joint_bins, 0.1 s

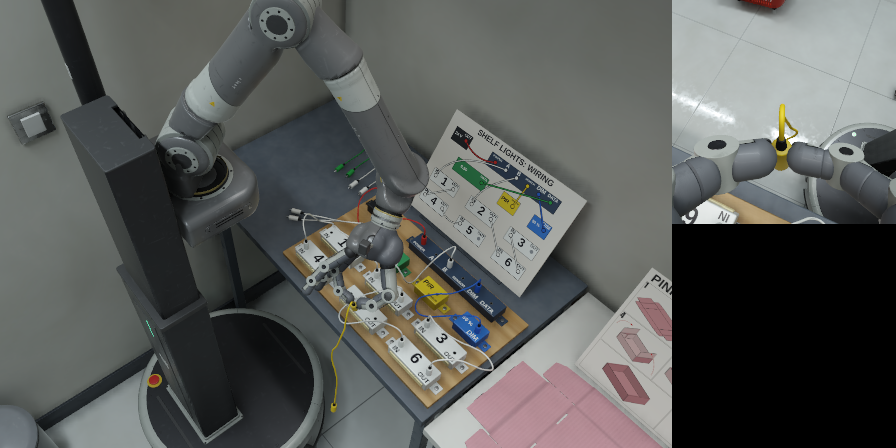R joints 48 29 -5 123 -66 64 -142, 156 -412 1080, -63 -24 -74, -36 93 0, 6, tips 0 -17 158, 30 94 176, 0 12 161, -30 95 176. Torso joints 906. Base. Camera -321 -952 2187, 40 50 -76, 78 -63 0

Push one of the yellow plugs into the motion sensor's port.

122 137 130 122 127 129 134 0 128 128 128 128 128 128 128 128 128 128 128 128 128 128 128 128
